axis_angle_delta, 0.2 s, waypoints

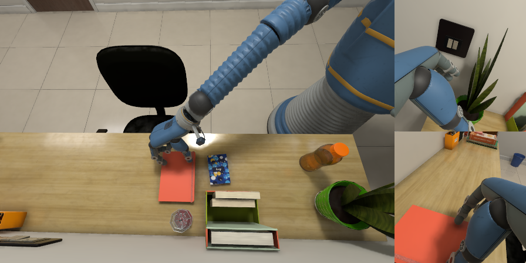R 1037 -390 41, 23 28 -93, 70 -71 -4, 64, tips 21 -5 198, 38 101 199, 11 70 119, -19 65 106. L 533 134 351, 71 -21 -67, -36 -93 -8, 154, tips 26 17 196, 37 -167 199, 7 -168 200, -22 -169 194. Camera 1067 -155 807, -24 -30 -92, -72 69 -3

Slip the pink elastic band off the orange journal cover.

right position: -0.5 0.2 -1.5; rotation: -0.79 0.61 -0.03 0.7; gripper: 8.7; thumb: -0.9 -2.1 -0.6; index: 0.1 0.8 0.1; middle: 0.0 0.0 0.0; ring: 0.0 0.0 -0.1
left position: 0.0 0.0 0.0; rotation: 0.76 0.10 0.65 0.1
